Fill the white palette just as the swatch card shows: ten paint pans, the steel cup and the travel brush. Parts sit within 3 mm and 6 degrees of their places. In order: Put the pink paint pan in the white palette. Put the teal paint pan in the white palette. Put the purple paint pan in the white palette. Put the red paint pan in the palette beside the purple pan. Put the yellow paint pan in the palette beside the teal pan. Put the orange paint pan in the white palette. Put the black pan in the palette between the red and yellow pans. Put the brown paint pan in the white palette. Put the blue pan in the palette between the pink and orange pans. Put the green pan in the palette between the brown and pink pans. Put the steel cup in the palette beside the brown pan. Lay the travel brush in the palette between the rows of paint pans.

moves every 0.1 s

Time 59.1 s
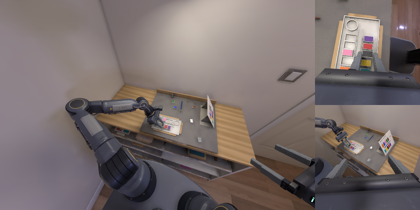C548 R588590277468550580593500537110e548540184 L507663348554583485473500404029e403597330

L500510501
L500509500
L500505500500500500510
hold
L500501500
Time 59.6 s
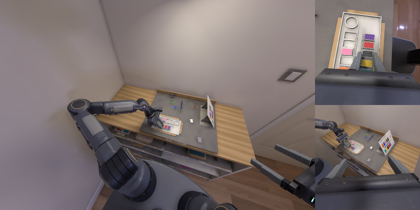C548 R588590277468550580593500537110e548540184 L507667348555582485473500404033e403599331

hold
hold
hold
L501492499
L504484501
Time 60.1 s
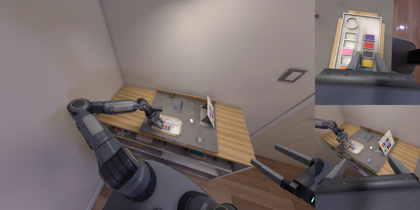C548 R588590277468550580593500537110e548540184 L507665348554583485473500404039e404599331

L515481509501500501500
L527483516501500501493
L537486523500500502500e534499528
L543489527
L545493528501499501500
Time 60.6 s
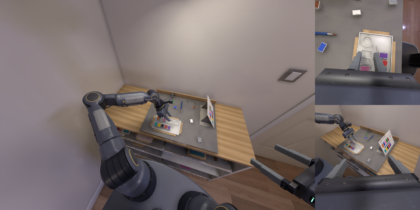C548 R588590277468550580593500537110e548540184 L524658359552584485473500404032e418597341

L546495528501499502500
L546496528
L546497528501500501500
L545499528502500501500
L545500528502499502500
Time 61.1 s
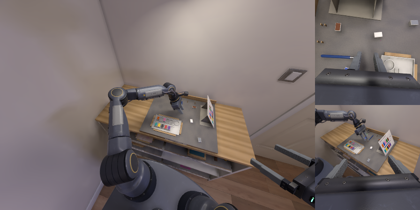C548 R588590277468550580593500537110e547540184 L548657375550586486474500404032e444599353

L546501529
L545502529501499501500
L543503528501499501500
L540504526501500501500
L532505521501500502500
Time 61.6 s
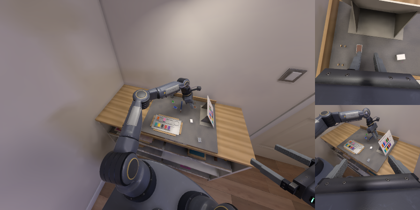C548 R588590277468550580593500537110e547540184 L571658389547587487474499403032e475605355

L524506516
L514505510502499501500
L507505505502499501500
L502503502501499501500
hold
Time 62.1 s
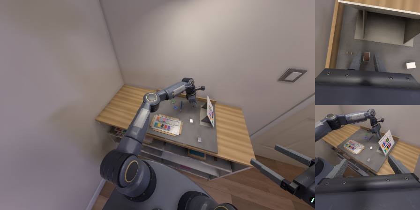C548 R588590277468550580593500537110e547540184 L577661393545588489475500403032e489607351

L499499500
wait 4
L499498500
hold
hold
hold
L499510499
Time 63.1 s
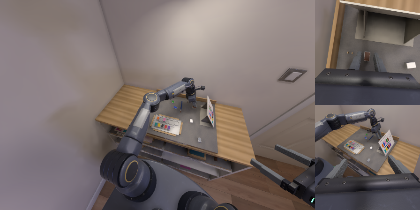C548 R588590277468550580593500537110e547540184 L577661393545588489475500403032e489607351

L499519499
L499519499499501499500
L499510499
L499504499500500500500
hold
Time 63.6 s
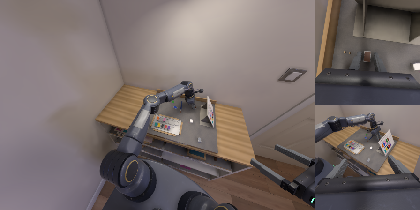C548 R588590277468550580593500537110e547540184 L577668393546588488475500403032e489611351

hold
L500499499500500500482
hold
hold
hold
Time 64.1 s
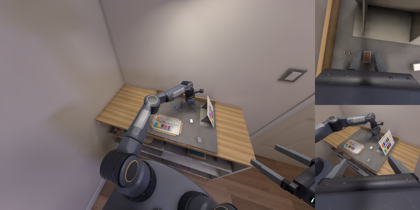C548 R588590277468550580593500537110e547540184 L577668393545588488475500403032e490611351

hold
hold
hold
hold
L498492499500500500495
L496484498500499500500
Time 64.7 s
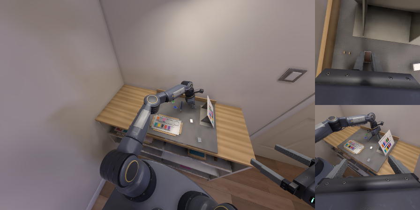C548 R588590277468550580593500537110e547540184 L577667393545588488475500403018e489611351

L490480494500492500500
L483481489500485500500
L477485486500482499500
L476489484500482499500
L475492483500482500500
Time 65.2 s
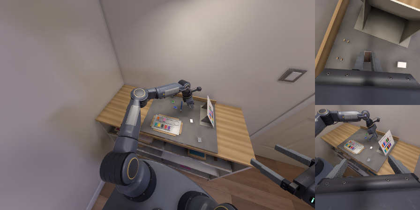C548 R588590277468550580593500537110e547540184 L569659388548588500499500400018e470600355

L475494482499481500500
L475495483499482500500
L474496482499481500500
L474497482500481500500
L474498483500481500500
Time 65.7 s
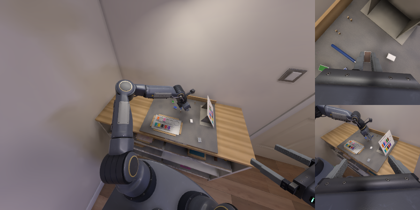C548 R588590277468550580593500537110e547540184 L555657379545588516534500406018e456584351

L475498483499482500500
L474499483499482501500
L473500483500481501500e492475486
L474501483500481500500
L474502482499481500500
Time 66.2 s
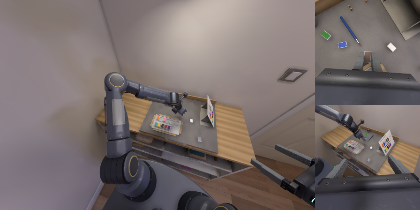C548 R588590277468550580593500537110e547540184 L543656371538588529560500420018e450570344

L473502482499481500500
L473504482500481500500
L474506483500481500500
L476508484500481500500
L479510486500481500500
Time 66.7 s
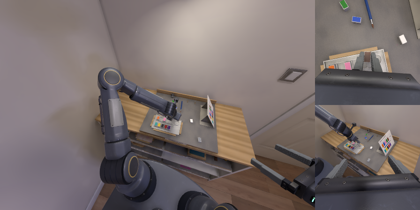C548 R588590277468550580593500537110e547540184 L528659362525588540586500448018e450562339

L485510491500481500500e507505505
L491508496500482500500
L496504498500489500500
hold
hold
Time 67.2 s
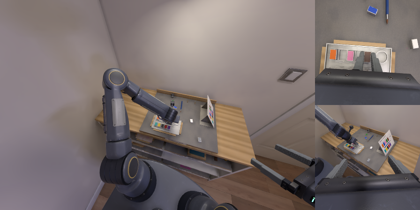C548 R588590277468550580593500537110e547540184 L523663359515588545595500470018e453564341

hold
L500505500
L500510500
L500509500
L500506499500500500510
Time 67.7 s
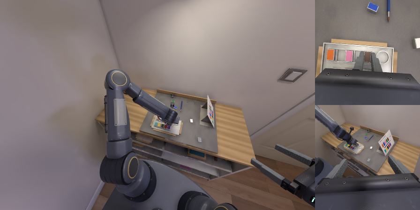C548 R588590277468550580593500537110e547540184 L524666359515588545595500470018e454566342

hold
hold
hold
hold
hold
L500492500
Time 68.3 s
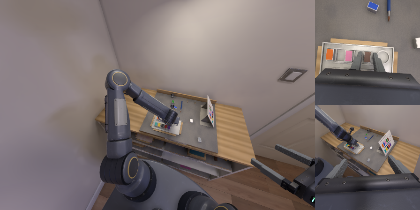C548 R588590277468550580593500537110e547540184 L524666359514588545595500470028e455566343

L501484503
L504479512500503500500
L507479522499506500515
L510483529499507500500
L512490532499507500500
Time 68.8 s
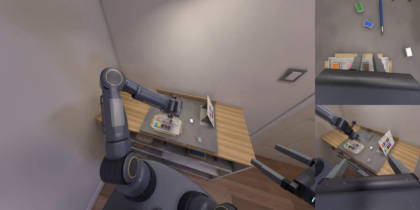C548 R588590277468550580593500537110e547540184 L527658368517589543593499463028e452562339

L512495534499507501500e499513509
L512498535500507500500e500517512
L511501534500507500500
L512502533500507500500
L511505531500508500500
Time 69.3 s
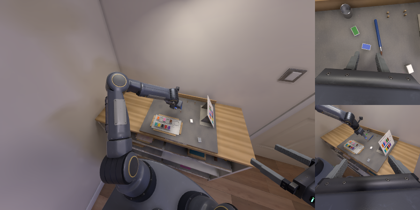C548 R588590277468550580593500537110e547540184 L534658388522589539587500451043e453571345

L508507524500508500500
L505508515500507501500
L503506507500506501500
L501503502500504500500
hold
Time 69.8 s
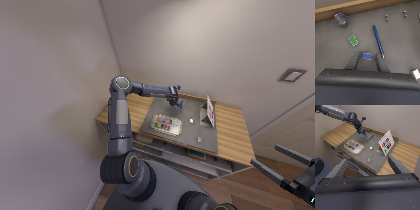C548 R588590277468550580593500537110e547540184 L536661394525590536581500442043e453578348

L500499499
hold
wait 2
L500509499500501500500
L500518498
L499517499
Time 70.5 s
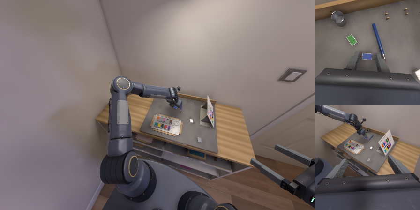C548 R588590277468550580593500537110e547540184 L536665394526590535581500441043e454580349

L500511499
hold
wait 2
L499499499500500500482
hold
hold
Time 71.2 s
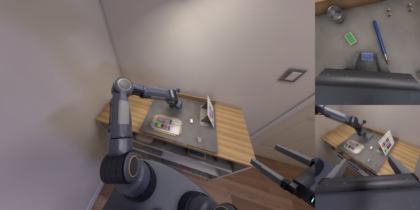C548 R588590277468550580593500537110e547540184 L536668394526590535581500441043e455581350

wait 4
L500499499500500500495
hold
hold
hold
L499492499
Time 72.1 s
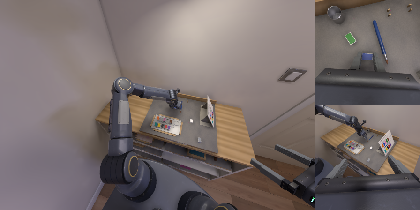C548 R588590277468550580593500537110e547540184 L536668394526590535581500441029e455581350

L498484498500501500500
L494480493501508500500
L490481488500515500500
L485484485500518500500
L484488484500518500500
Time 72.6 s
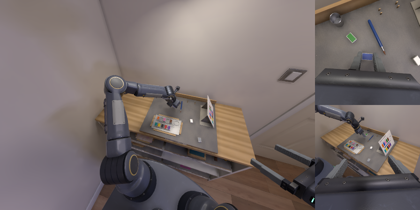C548 R588590277468550580593500537110e547540184 L533659390532590530569500428029e446576347

L483492482500518500500
L482494481500519500500
L482495481500519500500e470508493
L482496481500518500500e472509493
L481498480499519500500
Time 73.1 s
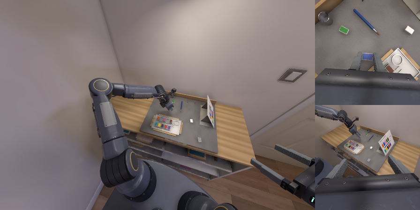C548 R588590277468550580593500537110e548540184 L523656380540590518541501409029e431578342

L481499481500519500500
L481501481500519500500
L481502480500519500500
L482504480500518500500
L482506481500518500500
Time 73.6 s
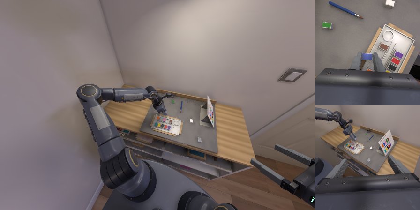C548 R588590277468550580593500537110e548540184 L513657370544590504507501400029e418583338

L483509482500519500500
L484512484500519500500
L489511488500519500500
L494509493500517501500
L498505497500511501500
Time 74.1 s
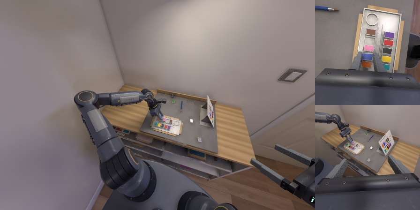C548 R588590277468550580593500537110e548540184 L507663363543590489474501403029e413592337

hold
hold
hold
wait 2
L501499499
hold
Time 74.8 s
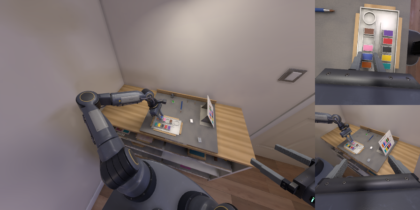C548 R588590277468550580593500537110e548540184 L507663363542590487471500404029e413593338

hold
hold
L499505499
L499510499
L500509500
L500505500500500500510
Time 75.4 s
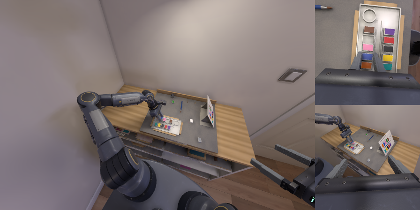C548 R588590277468550580593500537110e548540184 L507666363542590487471500404029e414594338

L500502499
hold
hold
hold
hold
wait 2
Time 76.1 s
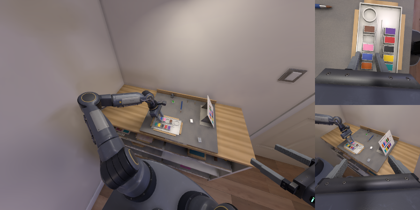C548 R588590277468550580593500537110e548540184 L506667363542590487470500404039e414595338

L501492500
L502484503
L508479513500497500500
L515480525500494500504
L521484534500493499500
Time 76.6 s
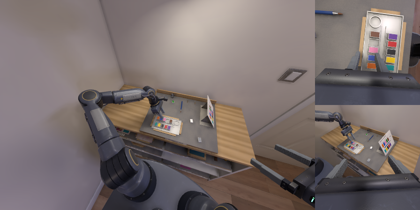C548 R588590277468550580593500537110e548540184 L510660369542590489475500403039e417592340

L522490536500493499500
L522495536500493500500
L523496538500493500500
L523498538500493499500
L522500537501493499500
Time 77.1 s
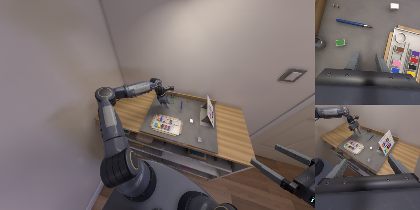C548 R588590277468550580593500537110e547540184 L522657389544589494487499401043e432595348

L523502538501493500500
L522503536501493500500
L519506531501493499500
L514507525501493499500
L509507517501493500500
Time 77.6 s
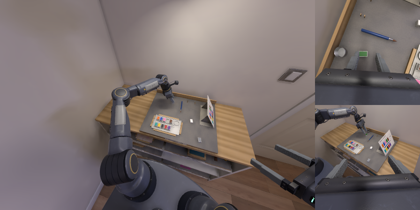C548 R588590277468550580593500537110e547540184 L533659407545589500500500400043e449601354

L504505508501494500500
L501502503500496499500
L500500500500498499500
hold
hold
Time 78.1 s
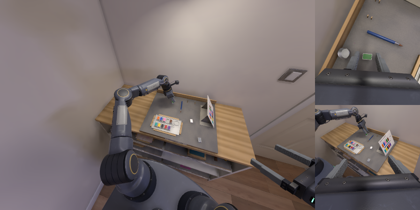C548 R588590277468550580593500537110e547540184 L534661409546589503506500400043e450602354

L499509499
L499518499
L499518498500500501500
L500510499
L500504499
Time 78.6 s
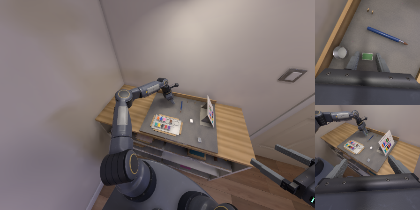C548 R588590277468550580593500537110e547540184 L534667409545589503506500400043e450605355

hold
hold
L500499499500500500482
hold
hold
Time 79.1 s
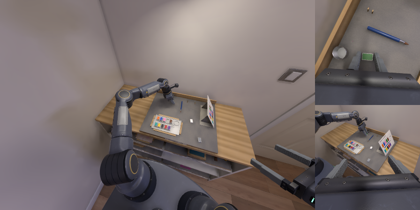C548 R588590277468550580593500537110e547540184 L534668409545589503506500400030e450605355

hold
hold
hold
L499499499500500500495
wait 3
L500492498
L499484495500501500500
L495478484501503500500
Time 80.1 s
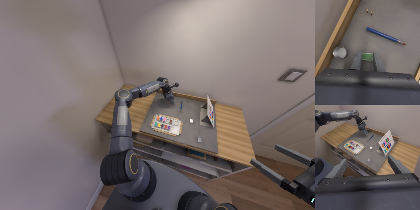C548 R588590277468550580593500537110e547540184 L533665408545589502506500400029e450603354

L491477473501505500500
L489481464500507500500
L488487459499507500500
L487492457499507500500
L486495456499507500500
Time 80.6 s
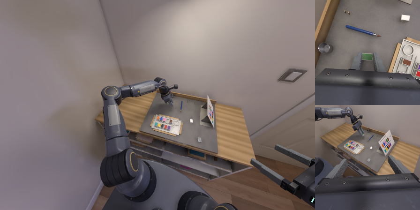C548 R588590277468550580593500537110e547540184 L528657390545589498495501400029e436594350

L487498456500507499500
L487501455500507500500
L487504456499507500500e478497489
L487506459499507500500e480500490
L489510465500507500500
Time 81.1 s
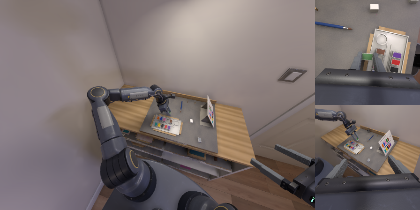C548 R588590277468550580593500537110e548540184 L522658369545589493483500401029e423590343

L492511473500507500500
L495511483500507500500
L497509492500507500500
L499504497
hold
